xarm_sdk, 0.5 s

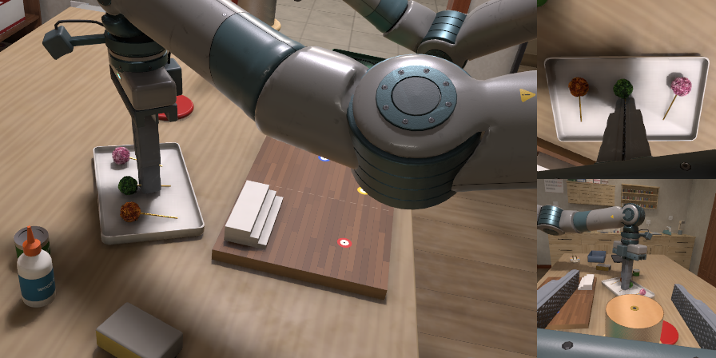R 667 -299 186, 25 96 -7, 96 -26 -9, 128. L 759 39 19, -6 -3 -100, 49 -87 0, 0. Camera 598 660 460, 1 -83 -55, -99 -8 11
right.set_servo_cartesian([667.0, -298.8, 186.2, -127.3, -83.3, 22.4])
right.set_gripper_position(850)
left.set_servo_cartesian([758.6, 39.2, 19.1, -179.8, 3.7, 29.4])
left.set_gripper_position(3)

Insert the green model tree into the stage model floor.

right.set_servo_cartesian([667.1, -298.9, 186.1, -127.3, -83.3, 22.3])
left.set_servo_cartesian([745.1, 40.9, 55.3, -186.7, -4.1, 20.6])
left.set_gripper_position(0)
